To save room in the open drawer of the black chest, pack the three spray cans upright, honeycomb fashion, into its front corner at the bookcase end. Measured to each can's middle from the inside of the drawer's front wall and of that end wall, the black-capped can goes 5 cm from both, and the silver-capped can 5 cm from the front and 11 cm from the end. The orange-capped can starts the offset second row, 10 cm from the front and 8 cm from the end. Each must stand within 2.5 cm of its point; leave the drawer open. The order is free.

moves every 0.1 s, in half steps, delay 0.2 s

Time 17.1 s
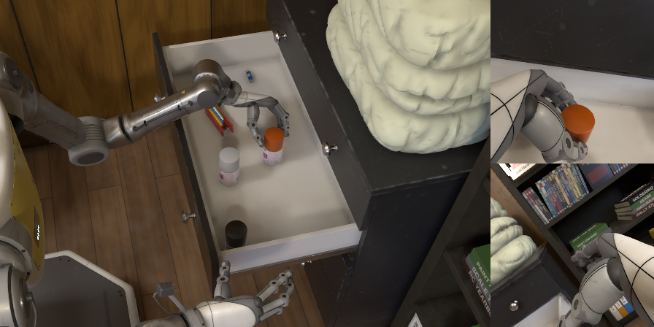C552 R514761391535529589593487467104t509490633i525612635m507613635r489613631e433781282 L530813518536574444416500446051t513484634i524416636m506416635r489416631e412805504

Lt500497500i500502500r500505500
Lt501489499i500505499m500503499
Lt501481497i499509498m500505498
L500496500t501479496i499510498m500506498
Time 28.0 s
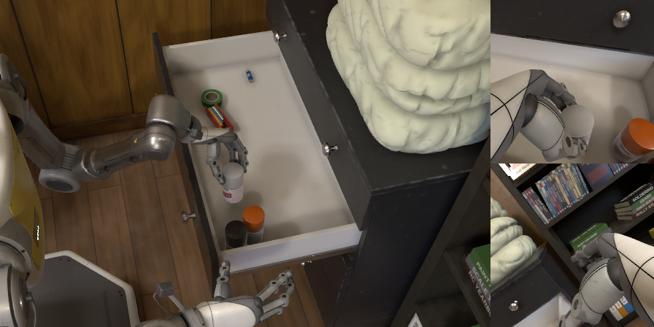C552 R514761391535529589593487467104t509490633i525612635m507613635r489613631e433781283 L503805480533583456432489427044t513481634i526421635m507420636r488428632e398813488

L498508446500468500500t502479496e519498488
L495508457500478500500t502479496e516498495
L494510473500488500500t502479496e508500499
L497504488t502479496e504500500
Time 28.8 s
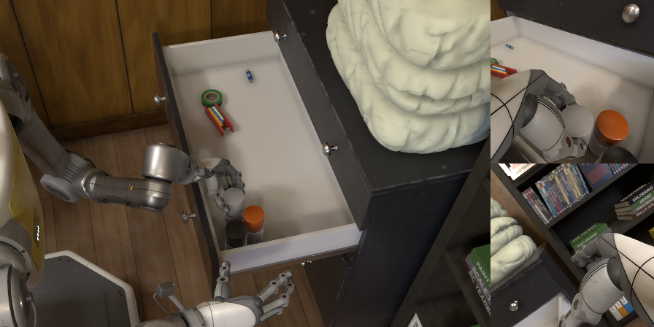C552 R514761391535529589594487467104t509490633i525612635m507613635r489613631e433781283 L503808464546583469459489410044t513481634i526421635m507420636r488428632e402813483

Lt502479496
Lt502479496
Lt502479496
L498498504t502479496
Lt502479496
Lt502479496
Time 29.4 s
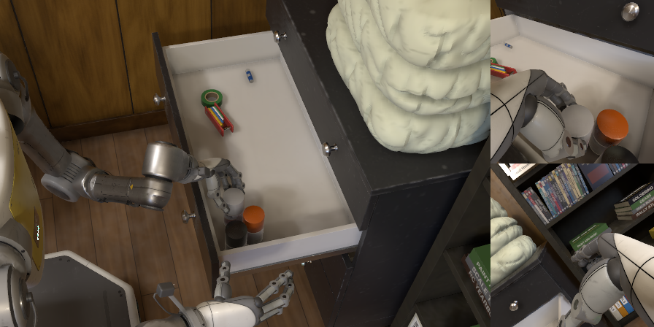C552 R514761391535529589593487467104t509490633i525612635m507613635r489613631e433781282 L503808464545583468458488410044t513481634i526421635m507420636r488428632e402813483

Lt502479496
Lt502479496
L498502496t502479496
L497510488t502479496e498500506
L495516484t502479496e495498516
L495518488t502479496e495498518
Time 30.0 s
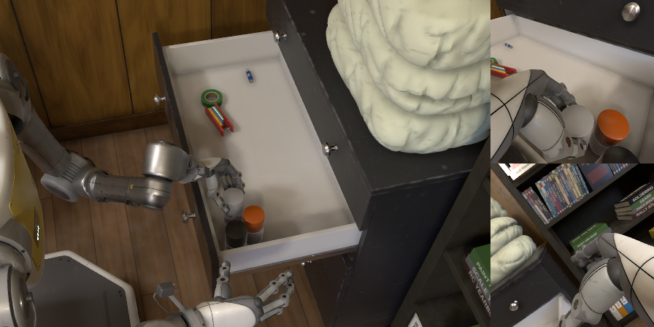C552 R514761391535529589594487467104t509490633i525612635m507613635r489613631e433781283 L503808464545583468458488410044t513481634i526421635m507420636r488428632e402813483

L497514492t502479496e499498518
L498510496t502479496e502496520
Lt502479496e503496518
Lt502479496
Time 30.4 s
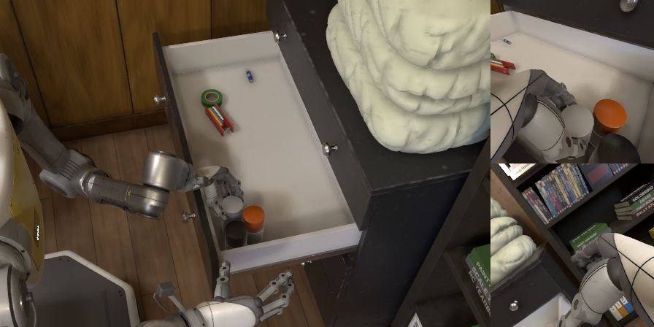C552 R514761391535529589594487467104t509490633i525612635m507613635r489613631e433781283 L503812461545583468458488410044t513481634i526421635m507420636r488428632e401813486

Lt502479496i498513498
Lt502479496
Lt502479496
Lt502479496m499510497
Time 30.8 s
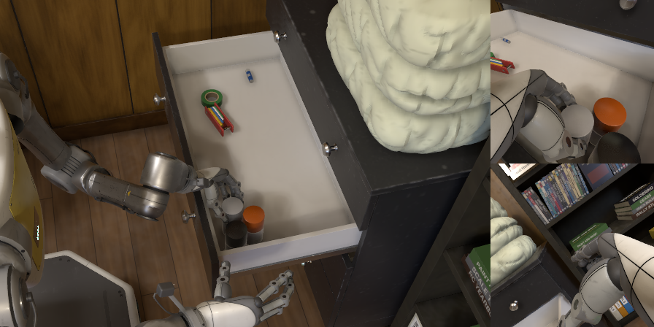C552 R514761391535529589593487467104t509490633i525612635m507613635r489613631e433781283 L503813461545583468458488410044t513481634i526421635m507420636r488428632e402812489

L498500502t501484497i499510498m500507498
Lt500495499i500503499m500502499
L498502502t500501500i500499500m500499500
Lm500499500r500499500
Li500499500m500499500r500498500
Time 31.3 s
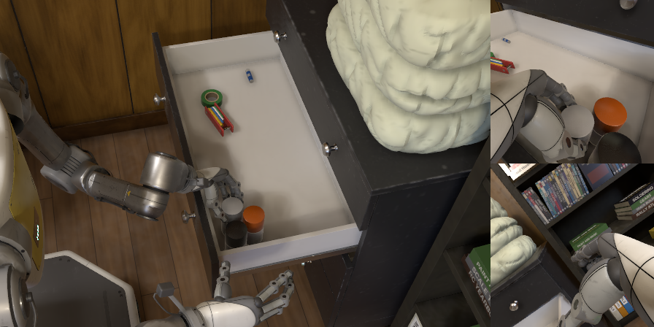C552 R514761391535529589593487467104t509490633i525612635m507613635r489613631e433781283 L503813461545583468458488410046t513483634i525421636m507420635r488428632e401812489

Lt500499500i500499500m500498500
Lt500502500i500497500m500497500r500496500
Lt499505500i500492500m500494500r500492500
L500496500t499508500i500490500m500492500r500486500
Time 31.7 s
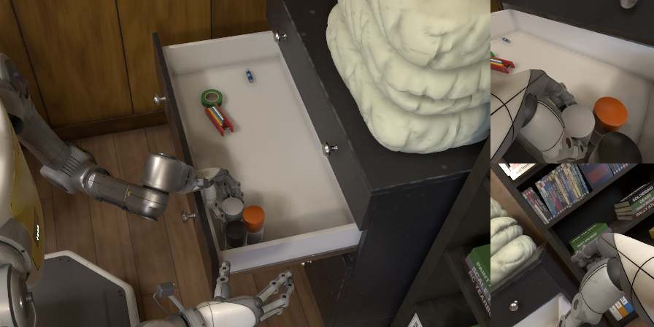C552 R514761391535529589593487467104t509490633i525612635m507613635r489613631e433781283 L503813461545583468458488410049t513484634i525419636m507418635r488426632e401812489

L500486500t499505500r500486500
L498472502t500501500
L496454506
L495440512e534492503
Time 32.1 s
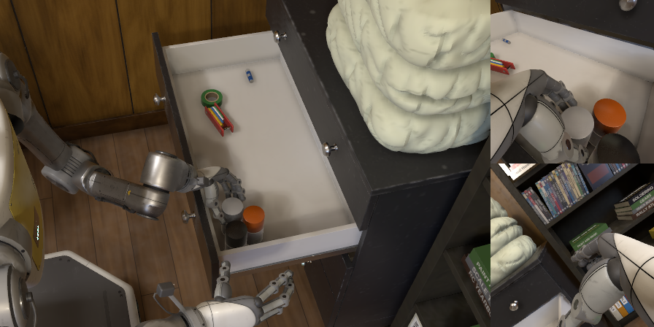C552 R514761391535529589594487467104t509490633i525612635m507613635r489613631e433781283 L503811461545583468458488410065t512490634i525409636m507410635r488411632e402812488

L486434527e529490514
L477438540i500501500e516492521
L470452548e502494524
L470466548e492496527
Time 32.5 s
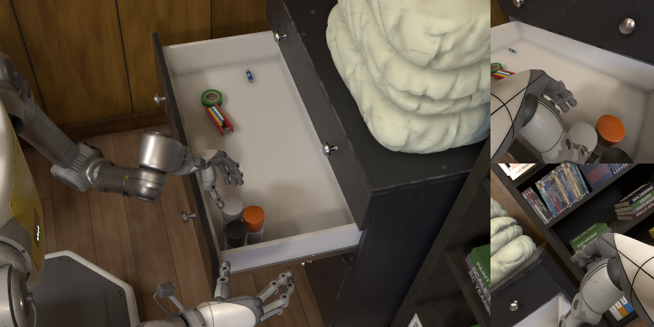C552 R514761391535529589594487467104t509490633i525612635m507613635r489613631e433781283 L500798465545583468458488410064t512489634i525409636m507409635r488409632e407811489

L477478538e490498521
L484486525e493498515
L491494511e497500508
hold
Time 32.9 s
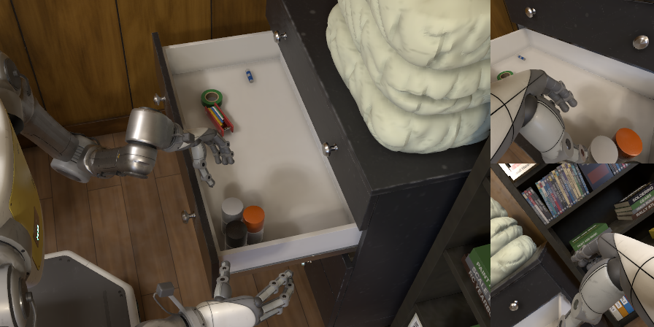C552 R514761391535529589594487467104t509490633i525612635m507613635r489613631e433781283 L495792474545583468458488410063t512489634i525410636m507409635r488409632e407810494

hold
hold
hold
hold
